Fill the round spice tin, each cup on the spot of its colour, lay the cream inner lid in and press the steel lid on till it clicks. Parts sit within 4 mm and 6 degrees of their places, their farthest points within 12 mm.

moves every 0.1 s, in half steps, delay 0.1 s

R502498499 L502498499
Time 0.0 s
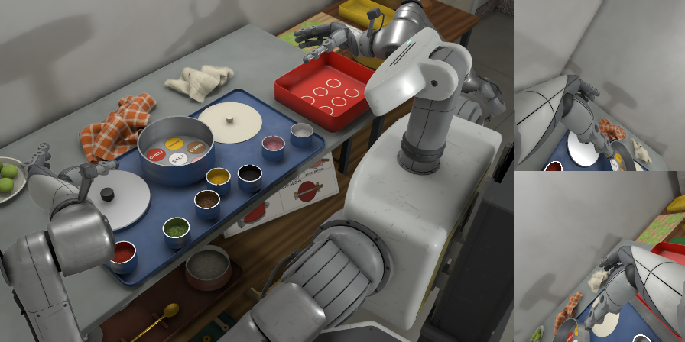C544 R532681542405529488492515599104t509490633i525612635m507613635r489613631e648718535 L427662421519530594598498481104t509510633i525388635m506387635r489387631e455721326

Ri499500500m500498500
Ri497500500m499479498r500489501
Ri494500500m498453484r499455493
Ri493500499m500442458r499437468
Rm501458454r500446443
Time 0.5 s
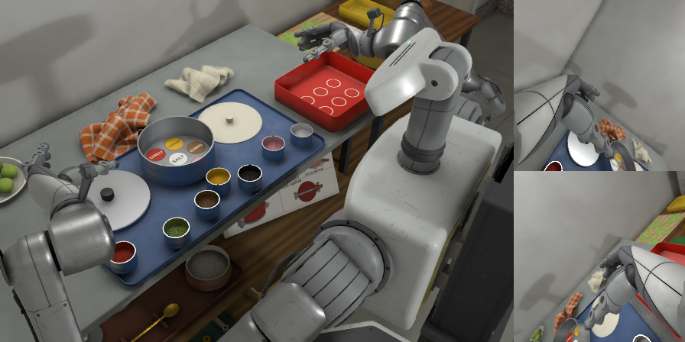C544 R532681542405529488492515599082t509490633i519612635m505565618r488568623e648718535 L427662421519530594598498481104t509510633i525388635m506387635r489387631e455721326

Rm502482467r501475449
Rr501494476
Rm500499493r501499493
Rm500500495r501501497
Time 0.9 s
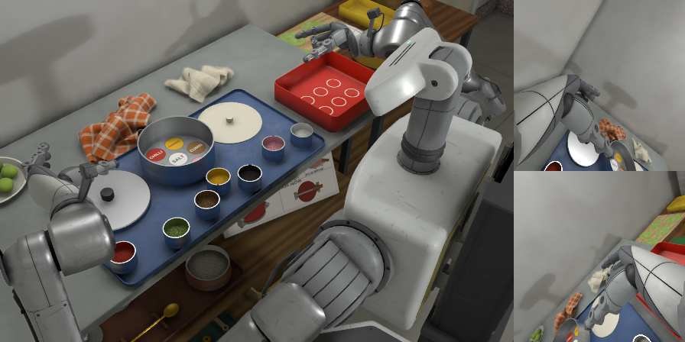C544 R532681542405529488492515599073t509490633i517612634m507547584r489542575e648718535 L427662421519530594598498481104t509510633i525388635m506387635r489387631e455721326

Rm500500496
Rr500501498 B497500500
B486500500
B470500500
